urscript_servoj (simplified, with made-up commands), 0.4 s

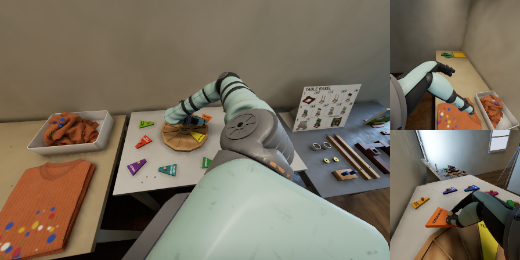R joints 51 69 -85 93 123 -145 -67, 304 -520 83, 7 -78 -62, -100 -9 0, 2, tips 13 29 105, 13 51 106, 5 38 55. L joints 92 88 -44 124 -139 103 -83, 465 239 559, 59 -52 -62, -63 -77 5, 81, tips 13 10 103, 18 -89 104, 3 -89 105. Torso joints 329. Base. Head -54 50. Camera 62 -63 633, 34 -52 -78, -81 -58 4
right: servoj([0.8815, 1.2025, -1.4921, 1.6246, 2.1395, -2.5326, -1.1694])
right: rq_move(248)
right: set_thumb([0.013, 0.029, 0.105])
right: set_index([0.013, 0.051, 0.106])
right: set_middle([0.005, 0.038, 0.055])
left: servoj([1.5991, 1.5338, -0.7686, 2.1568, -2.4256, 1.7944, -1.4422])
left: rq_move(0)
left: set_thumb([0.013, 0.010, 0.103])
left: set_index([0.018, -0.089, 0.104])
left: set_middle([0.003, -0.089, 0.105])
set_torso([0.329])
set_base([0.000, 0.000, 0.0000])
set_head([-0.9466, 0.8721])

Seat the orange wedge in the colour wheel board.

right: servoj([1.0600, 1.0163, -1.6491, 1.1429, 2.5436, -2.5017, -1.1178])
right: rq_move(255)
right: set_thumb([0.013, 0.038, 0.103])
right: set_index([0.014, 0.042, 0.104])
right: set_middle([0.005, 0.037, 0.055])
left: servoj([1.6010, 1.5354, -0.7666, 2.1572, -2.4229, 1.7957, -1.4437])
set_base([0.000, 0.000, 0.0005])
set_head([-0.9442, 0.8715])
